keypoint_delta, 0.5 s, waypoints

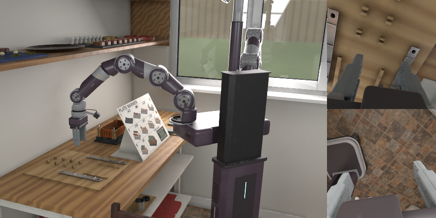R 563 481 2065, 0 100 0, 89 0 45, 94. L -394 584 1560, 0 100 0, 21 0 98, 56. Base. Camera 717, 1 26 97, 100 -2 0

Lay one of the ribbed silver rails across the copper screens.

R501500500499500501499501501 L501499500499501500499501500 B498492613
